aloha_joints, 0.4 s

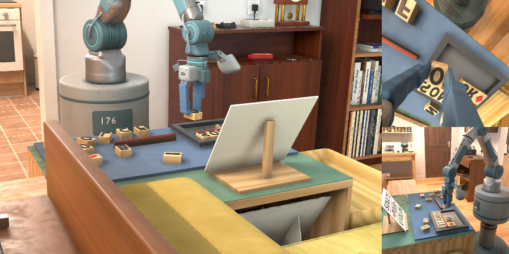R joints -26 29 116 -1 35 2, 461 209 92, -1 -1 -100, -42 91 -1, 33. Torso joints 65. Base. Camera 2029 -358 515, -91 32 -28, 33 94 2
[-0.455, 0.505, 2.024, -0.012, 0.619, 0.033, 0.36, 0.065, 0.000, 0.000, 0.000]

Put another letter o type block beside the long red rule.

[-0.532, 0.590, 1.911, 0.000, 0.640, 0.394, 0.25, 0.065, 0.000, 0.000, 0.000]
